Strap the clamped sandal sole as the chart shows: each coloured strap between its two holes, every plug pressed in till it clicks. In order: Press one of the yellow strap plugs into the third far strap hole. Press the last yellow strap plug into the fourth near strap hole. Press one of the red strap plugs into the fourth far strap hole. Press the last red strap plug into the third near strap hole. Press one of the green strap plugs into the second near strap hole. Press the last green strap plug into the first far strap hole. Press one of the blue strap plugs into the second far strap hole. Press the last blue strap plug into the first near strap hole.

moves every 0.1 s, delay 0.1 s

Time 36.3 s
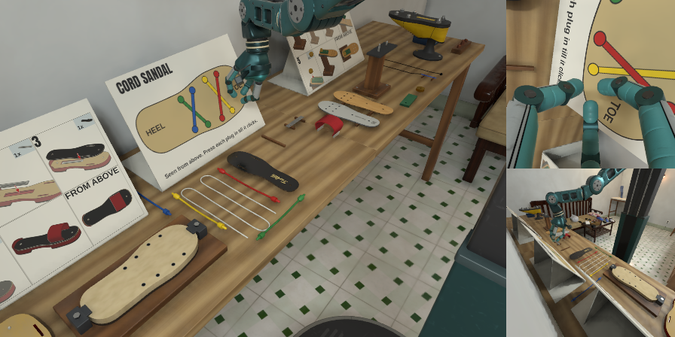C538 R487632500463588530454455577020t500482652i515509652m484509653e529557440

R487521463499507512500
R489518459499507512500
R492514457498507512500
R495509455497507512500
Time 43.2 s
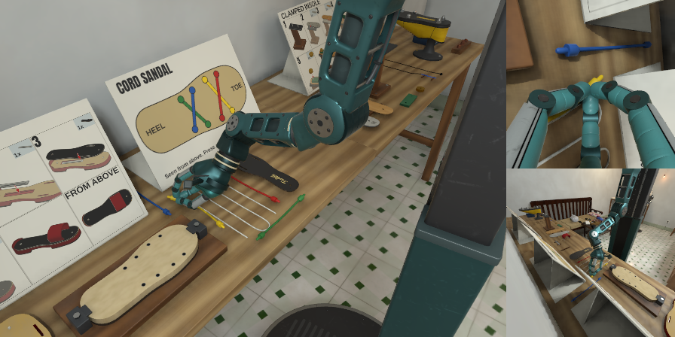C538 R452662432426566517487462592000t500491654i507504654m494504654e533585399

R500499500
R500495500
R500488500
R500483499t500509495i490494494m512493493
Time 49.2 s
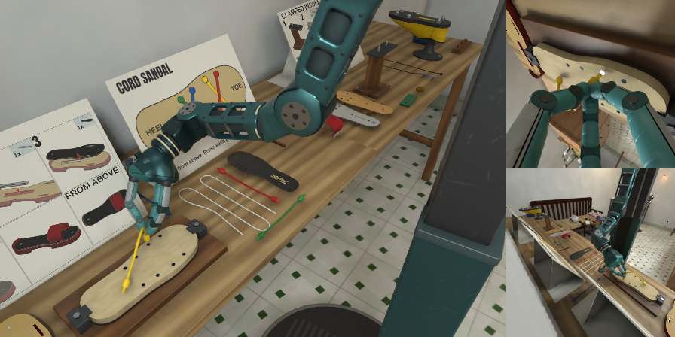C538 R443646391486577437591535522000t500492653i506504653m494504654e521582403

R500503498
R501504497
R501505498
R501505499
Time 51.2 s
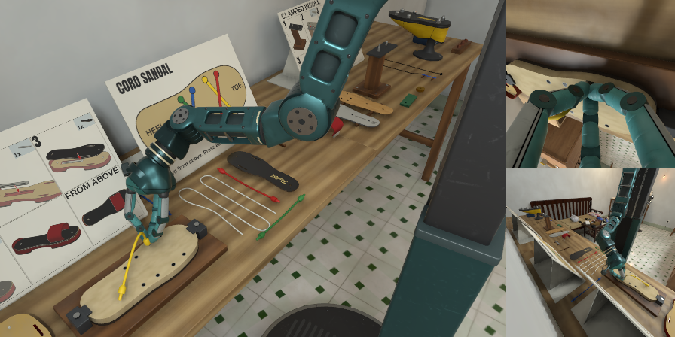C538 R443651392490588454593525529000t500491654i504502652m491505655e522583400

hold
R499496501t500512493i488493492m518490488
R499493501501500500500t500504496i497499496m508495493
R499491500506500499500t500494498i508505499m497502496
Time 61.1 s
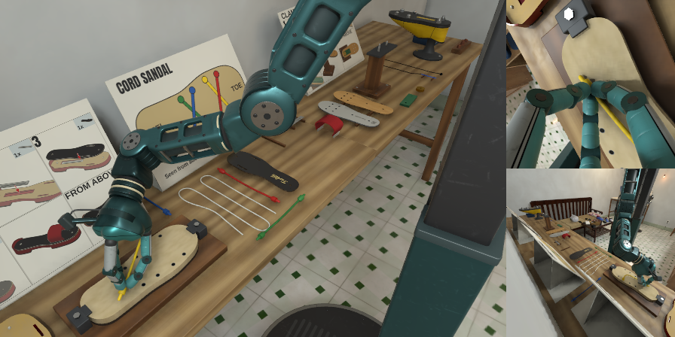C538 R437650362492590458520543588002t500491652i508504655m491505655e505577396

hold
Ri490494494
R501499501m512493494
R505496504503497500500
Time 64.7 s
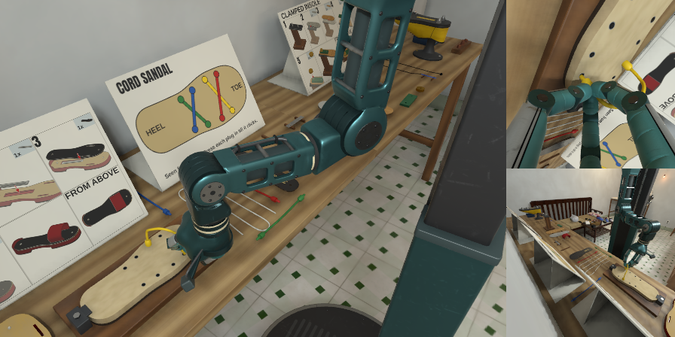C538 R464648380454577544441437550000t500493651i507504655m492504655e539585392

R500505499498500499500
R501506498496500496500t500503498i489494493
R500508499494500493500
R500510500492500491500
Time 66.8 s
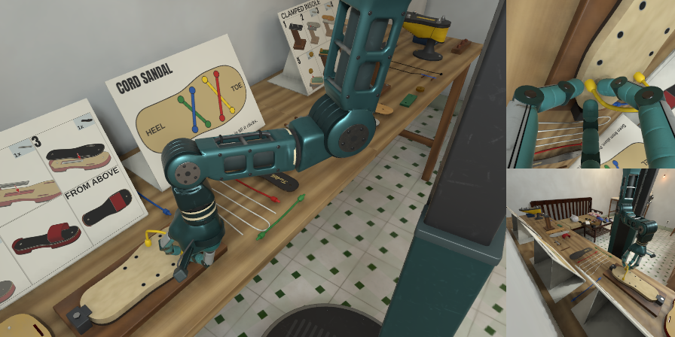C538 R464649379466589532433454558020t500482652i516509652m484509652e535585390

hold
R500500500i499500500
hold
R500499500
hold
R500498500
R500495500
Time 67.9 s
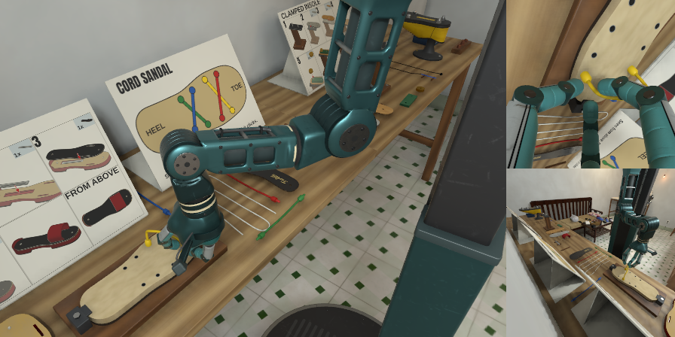C538 R464642380466588532434453559020t500482652i516509652m484509652e536585391

R508471523500513506500
R512483536500520505500
R513494541499524505500
R512501539500525506500
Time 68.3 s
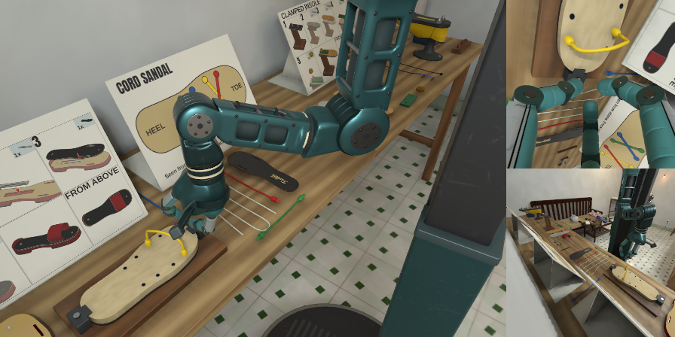C538 R468632391467586539453449572020t500482652i516509652m484509652e544585393

R511504536500524508500
R511505533501523510500
R511506532501522511500
R511506532501522512500
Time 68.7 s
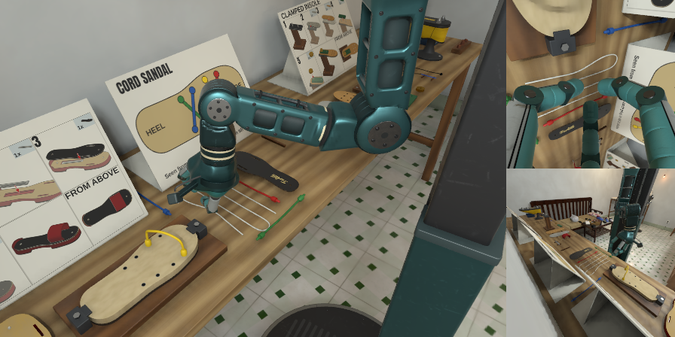C538 R472633406472583548484447583020t500482652i516509652m484509652e551585392

R511507533500523510500
R510507533499524508500
R509508534499524507500
R509510535499523508500
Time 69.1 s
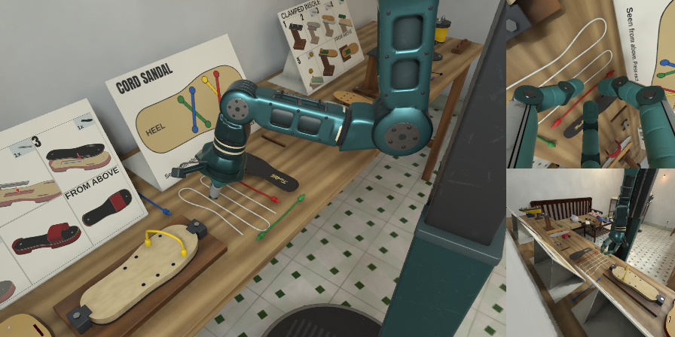C538 R477636420478580556522448582020t500482652i516509652m484509652e558583388

R509513536499523510500
R508516538501522512500
R506521537503519514500
R504525534505514514500
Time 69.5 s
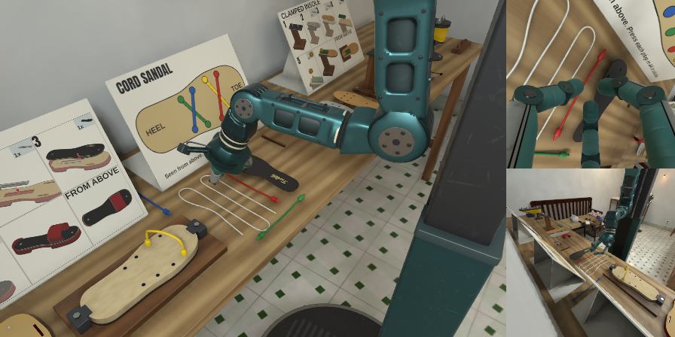C538 R482643439488578562560456567020t500482652i516509652m484509652e556583383

R501524525506508513500
R498519515507502510500
R498514507507499507500
R499510504506499505500
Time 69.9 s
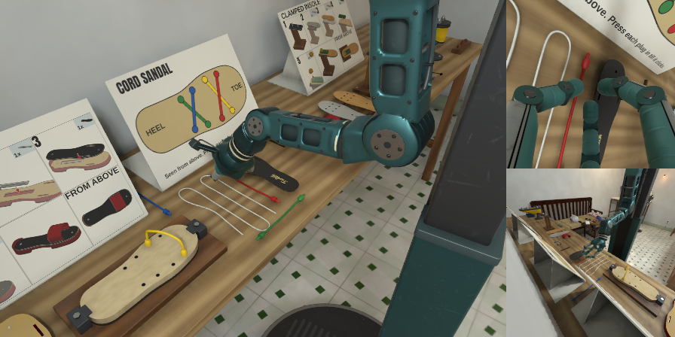C538 R482651448483571569573462557020t500482652i516509652m484509652e555583381

R500505502503499503500
hold
hold
R498505505
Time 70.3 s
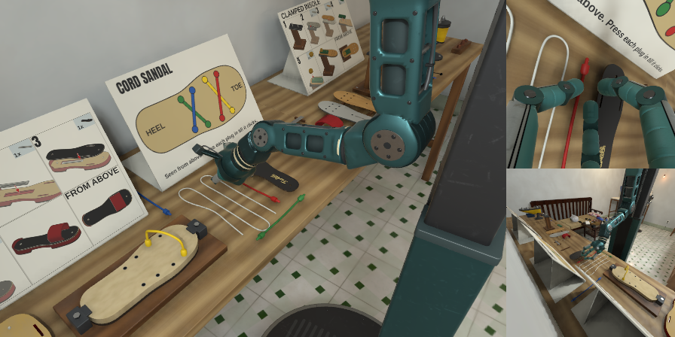C538 R482653450479566572574463556020t500482652i516509652m484509652e555583381

R496509511
R495511514
R495511514
R497510511
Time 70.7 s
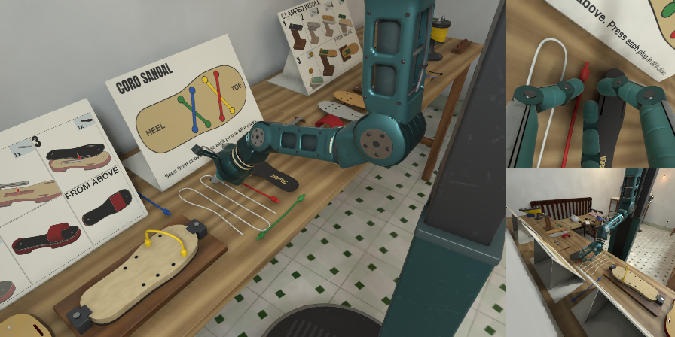C538 R480658454479566572574463556020t500482652i516509652m484509652e550584384

R498508508t500502500i499499500m501499500
R499506505t500505500i497498500m503498500
R500505501
R500505500t500505500i497498500m503498500
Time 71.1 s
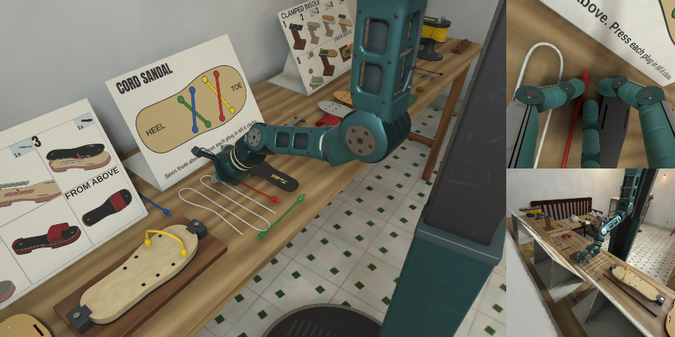C538 R479661457479566572574463556016t500485652i514508652m485508652e547585386

R499504500t500505500i496498500m503498500
Rt500505500m503498500
R500502499500499499500t500504500i496498500m503498500
Rt500505500i496498500m503498501
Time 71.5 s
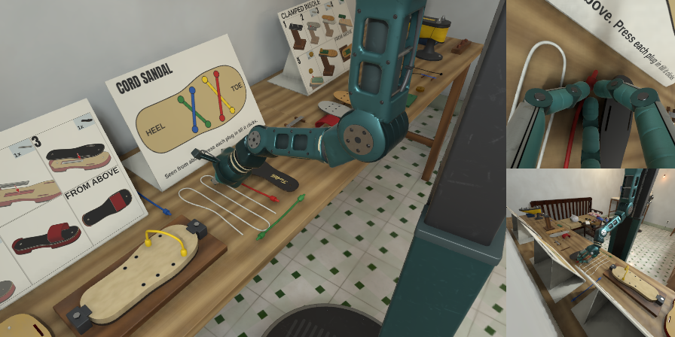C538 R479662457479566572574462556006t500491653i510506652m489506652e546585387

R500501500500500500500t500505500i496498500m503498501
Rt500505500i496498500m504498500
Rt500507499i495497500m505497500
Rt500503498m501499499
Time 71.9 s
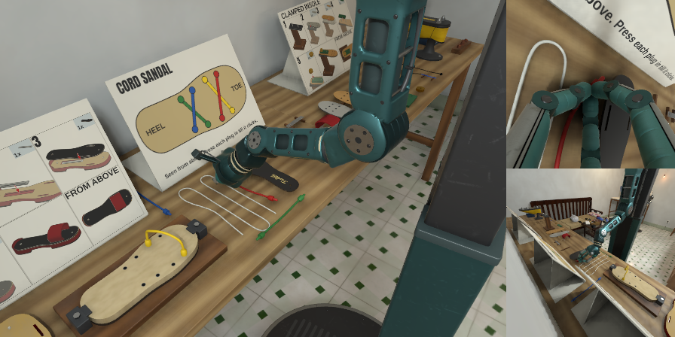C538 R479662457479565572574462556002t500493654i508505653m490506653e547585386

Ri494496499
R500499500t500507497i495497497m505497497
R500495500t500511495i490494493m511494494
R500488500m511494495
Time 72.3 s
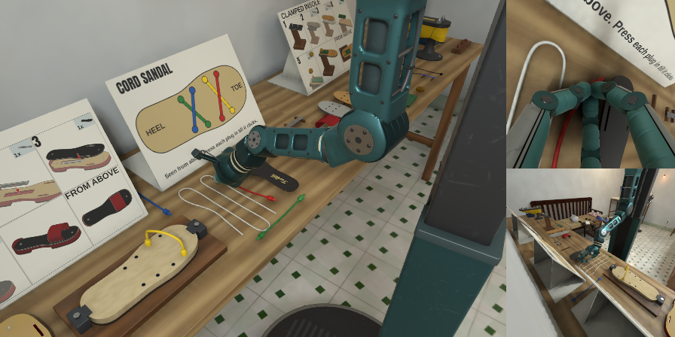C538 R479661457479566572574462556001t500493654i506504654m490506653e547585386

R500484500t500512494i490494493m511493494
R501489499t500510495i492495495m509495495
hold
hold
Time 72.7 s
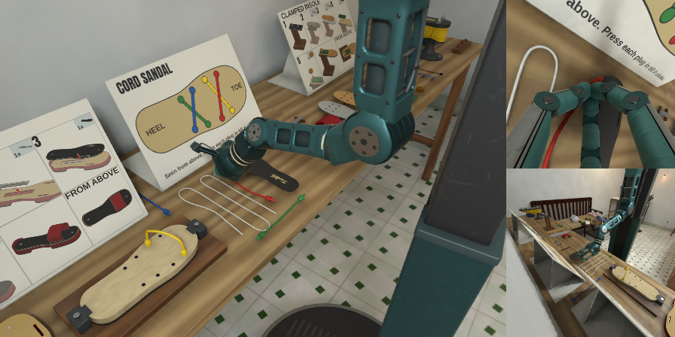C538 R479657457479566572574462556000t500493654i506504653m491505653e549585384

R499500501
hold
hold
hold
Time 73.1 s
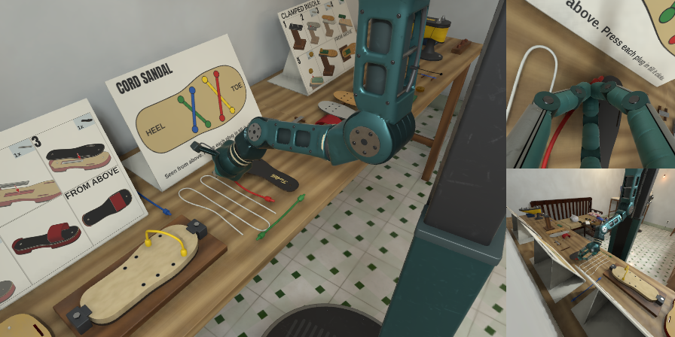C538 R479657457479566572574462556000t500493654i506504653m491505653e549585385

hold
hold
hold
R500490500498500500500
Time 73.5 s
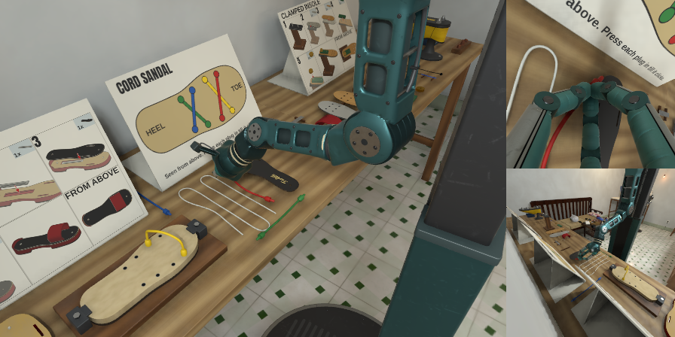C538 R479657457479566572574462556000t500493654i506504653m491505653e549585385

R500479500496500499500
R500470501494500498500
R500463502491500498500
R499458502487500497500t500511495i491495495m510494495
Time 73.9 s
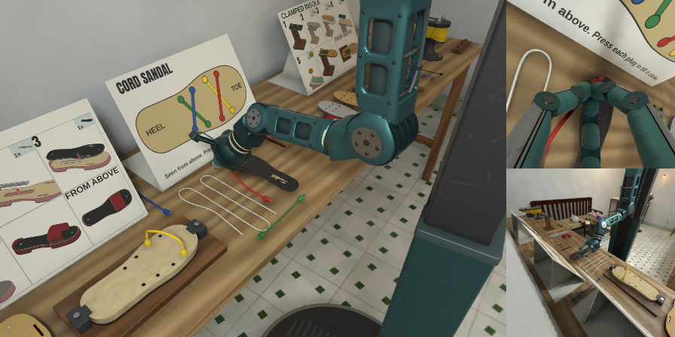C538 R479648457479570569573464558000t500493654i506504653m491505653e549584383

R499457502485501496500t500512494i489494494m511494494
R498456502484503496500t500513494i488493493m513493493
R496456498481504496500t500514493i487492492m514492492
R489461485478505496500t500515492i485492491m515491491
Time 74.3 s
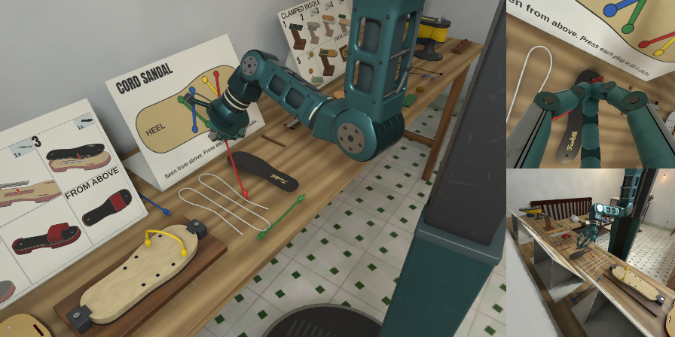C538 R479628457485585550573476564000t500493654i506504653m492505653e541585392

R482469471476506496500t500516492i484491490m516491490
R478479462474506496500
R476487459474506497500
R475493459474507498500t500516491
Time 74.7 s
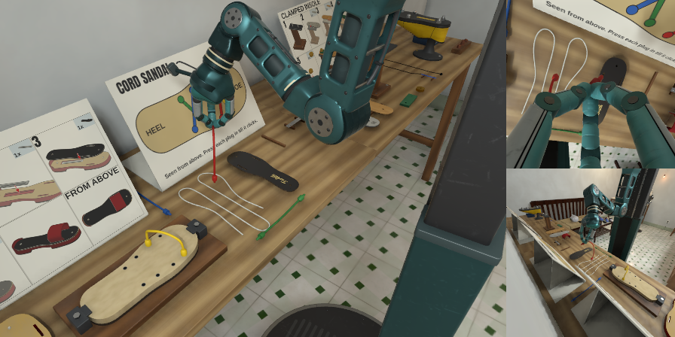C538 R473617446492597522577492564000t500494655i506503653m492505653e533585400

R476496458473507499500m516491490
R476497458473507500500
R476498457474507501500
R476500456475506502500
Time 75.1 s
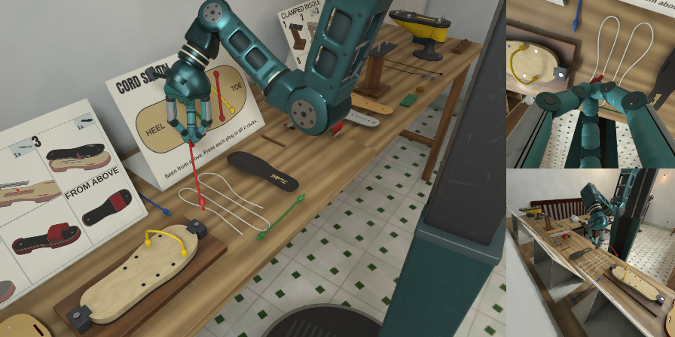C538 R461614424494598479584516552000t500494654i506503653m492505653e526583404

R476503455476506502500
R476509456478506503500
R479517459480505503500
R485531471482504503500
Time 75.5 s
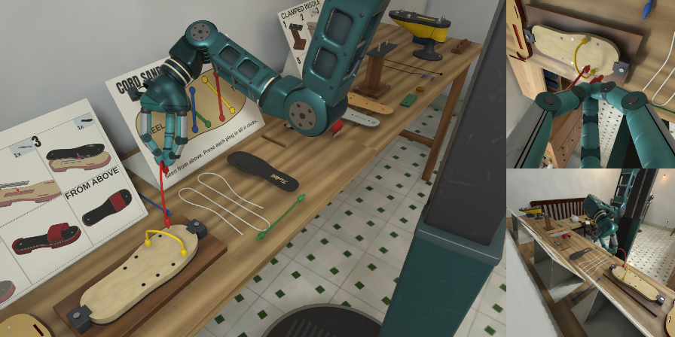C538 R451616404489585448587533537000t500494654i506503653m492505653e526583402

R492543485486503503500
R497546495492502502500
R499542499
R499533500
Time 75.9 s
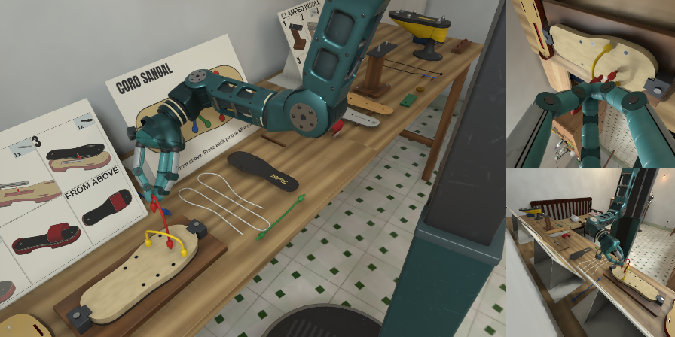C538 R448633397486574435587541528000t500494654i506503653m492504653e524583403

R500525500
R500517500t500514492i486492491m514492491
R501512500t500511494i490494494m510494494
Rt500510495i492495495m508495495
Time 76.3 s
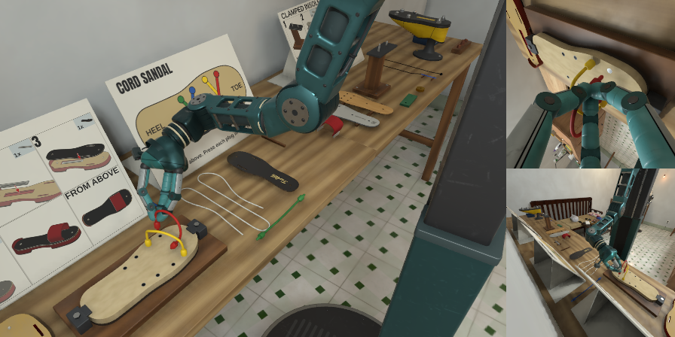C538 R448643397485574435587541527000t500494654i506503653m492505653e522582405

hold
R500500500
hold
R500500500500499500500
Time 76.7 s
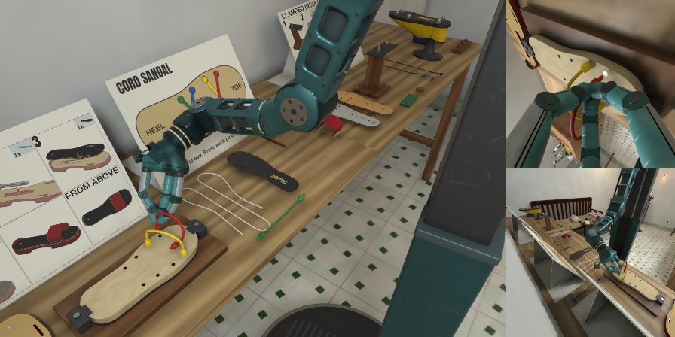C538 R448644397485575435587541527000t500494654i506504654m492505653e522582405

R499498500502494501500
R498496499504488501500
R498496498506482502500
R498498498506479503500
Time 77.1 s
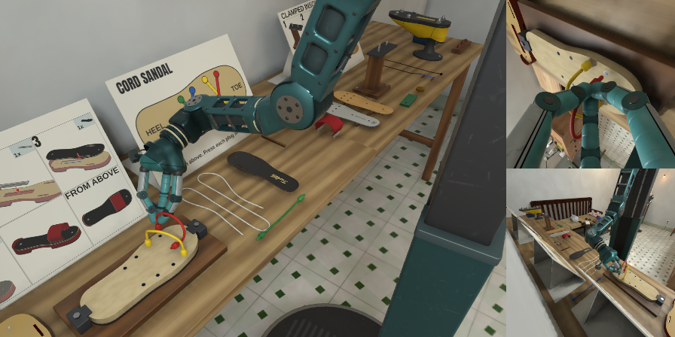C538 R448643397492577437582541540000t500494654i506504654m492505653e516580408

R498501498505481503500
R499503498504484503500
R500502499503491502500
R500500500501497500500
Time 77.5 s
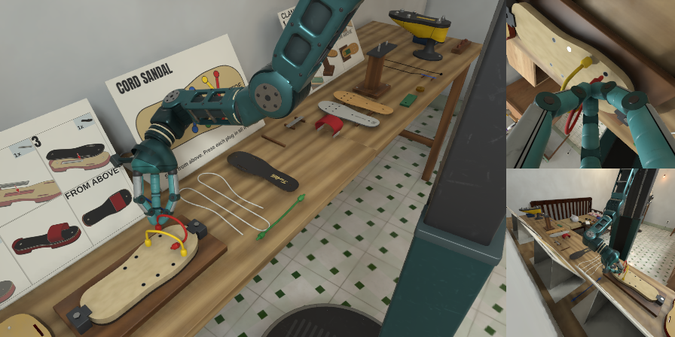C538 R447644396504582442566541563000t500494654i506504654m492505653e509577410

hold
hold
hold
hold
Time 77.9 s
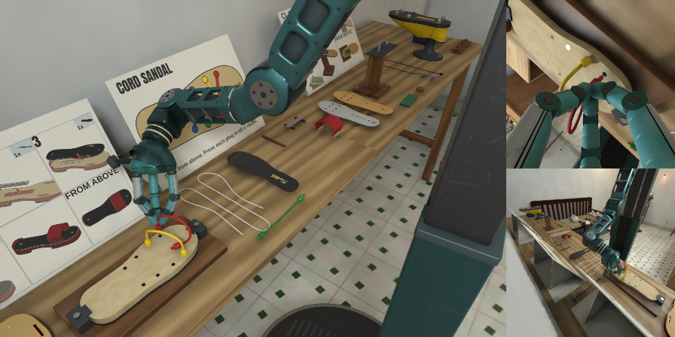C538 R447644396505582443566540563000t500494654i506504654m492505653e508577411

hold
hold
hold
hold
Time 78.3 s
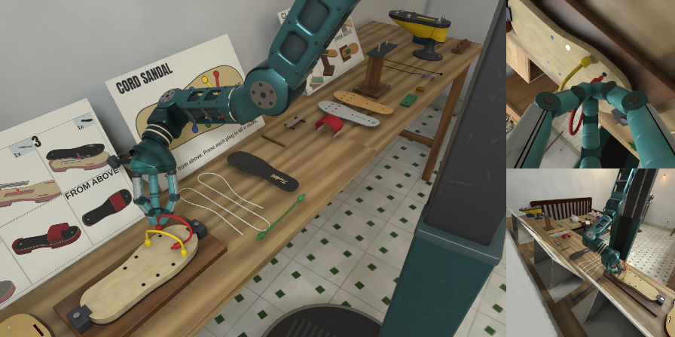C538 R447644396505582443566540563000t500494654i506504654m492505653e508577411

hold
hold
hold
hold
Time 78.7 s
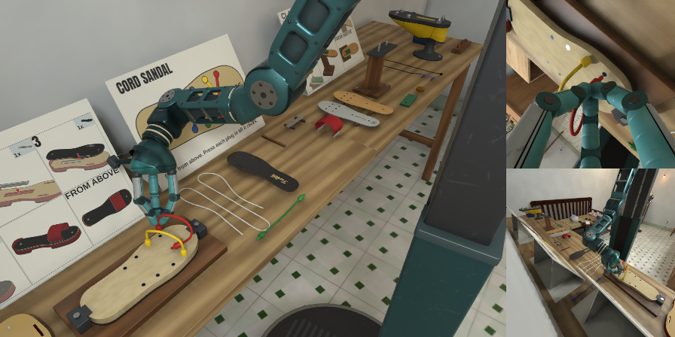C538 R447644396505582443566540563000t500494654i506504654m492505653e508577411

hold
hold
hold
hold
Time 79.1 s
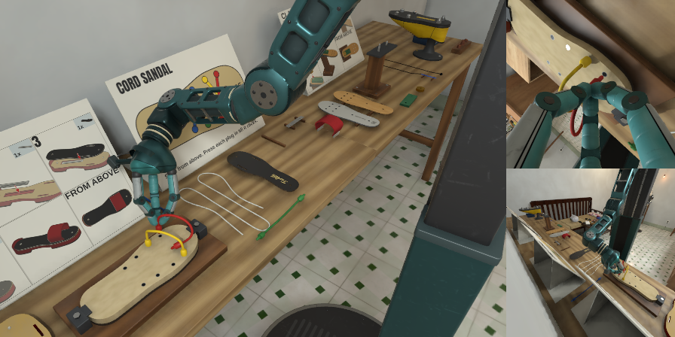C538 R447644396505582443566540563000t500494654i506504654m492505653e508577411

hold
R500502499502501498500
R499503498504502496500
R499503499
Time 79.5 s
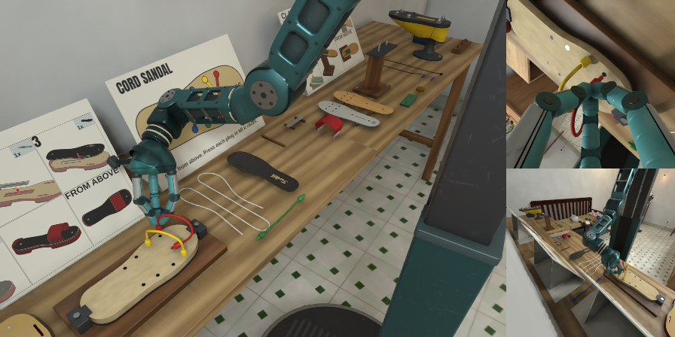C538 R447645396506582444567539563000t500494654i506504654m492505653e508577410

R500503500
R501504499
R501504499
R502505499
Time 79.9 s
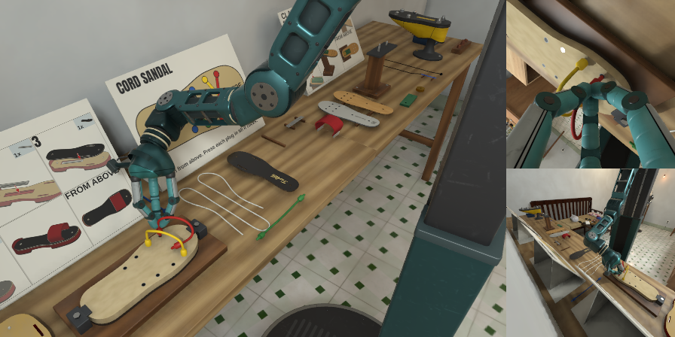C538 R447646396507584445569536563000t500494654i506504654m492505653e508577410

R501505500
R499506501502500500500i491495495m509495495
R497507502504500500500
R498509502506500500500
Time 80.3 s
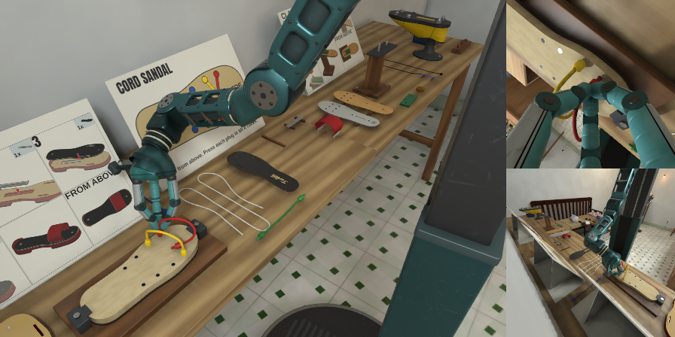C538 R447648396507584447568535564000t500494654i506504653m492505653e507577410

R498511501507500501500
R500511500507500501500m509495495
R501510499506500501500
R500509499
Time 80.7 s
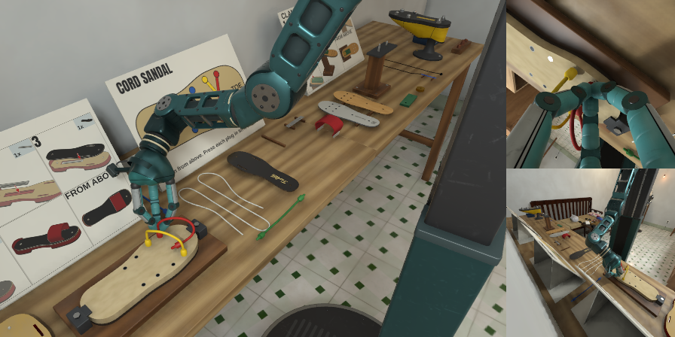C538 R446650397506589454568530567000t500494654i507504654m492505653e509578408

hold
hold
R500501499502500499500
R500495499
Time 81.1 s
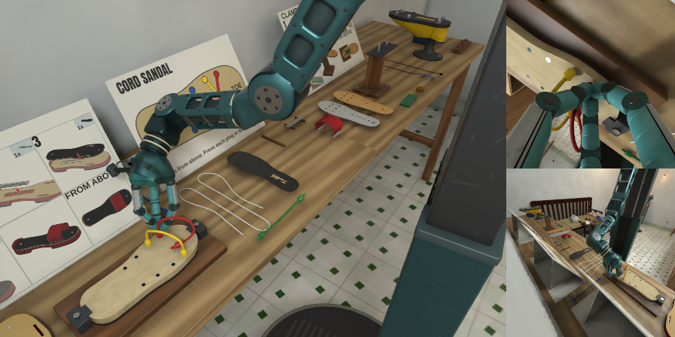C538 R446650397505589455568529567000t500494654i506504654m492505653e510578407

R500495498
R501496499
Rt500504497i495497496m504498497
R501497499t500495498i503502498m496502499
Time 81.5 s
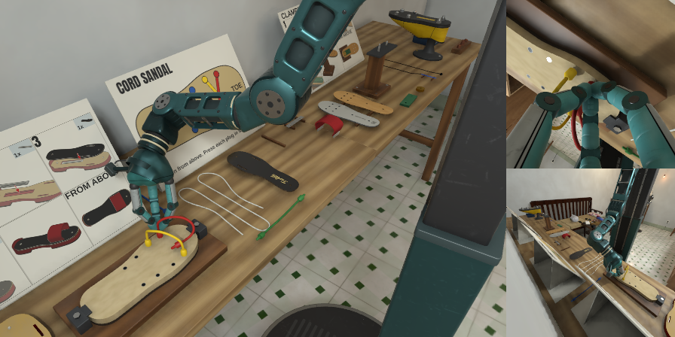C538 R446649397506590457568528568000t500494654i507504654m493504652e511579407

Rt500489498i508505499m491505500
Rt500488499i508505500
Rt500489500
Rt500496500
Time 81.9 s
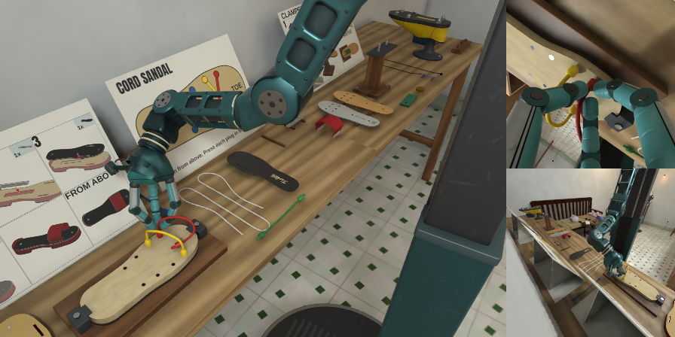C538 R447648396506590457568528568016t500483652i514508652m486508652e511579406

R500500501
Rt500502500
hold
Rt500501500
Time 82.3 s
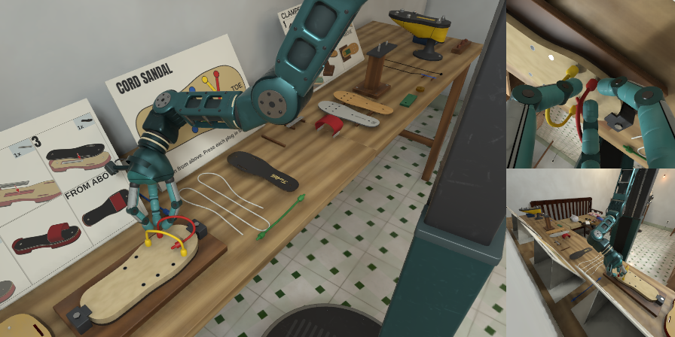C538 R447648397506590457568528568020t500481652i515509653m485509652e511579406

R499500502
R499499504
R498498506
R497495507
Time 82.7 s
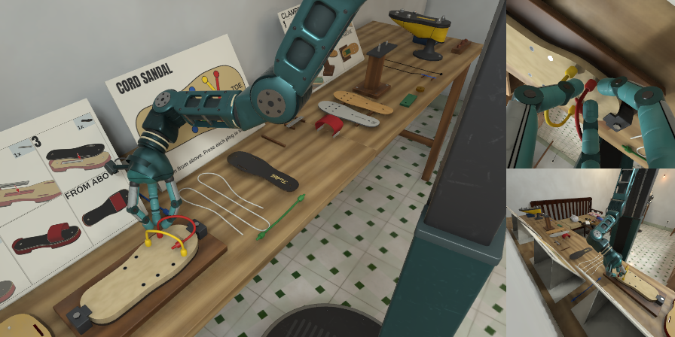C538 R446648397506590457568528568019t500482652i516509653m485509652e510578407

R498488505
R500481502500499501500
R502475499500497504500
R504472498500494507500
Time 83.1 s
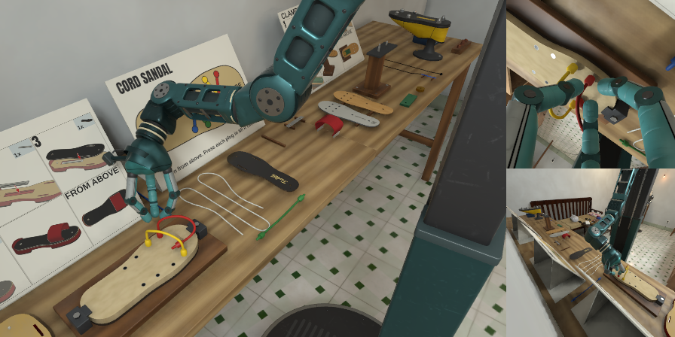C538 R446642400505590457567529569019t500482652i516509653m485509652e512579407

R508479497501489512500
R511488495503486517500
R512494494503484519500
R512496494504483519500
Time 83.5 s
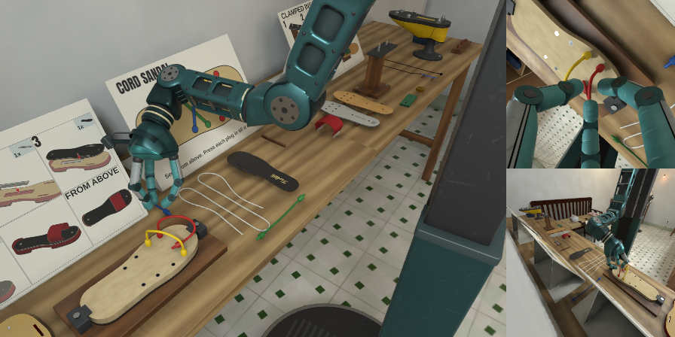C538 R448634398495591459551537578019t500482652i516509653m485509652e518581404

R512498494505484518500
R512499494506484518500
R511500495506484518500
R511500495507484518500
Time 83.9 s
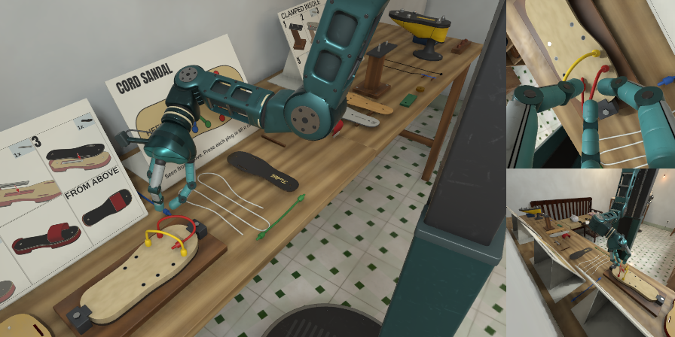C538 R454633396476590464514540591019t500482652i516509653m485509652e528584399

R511500495508484517500
R511501495509485517500
R511501495510485517500
R511501495511485517500
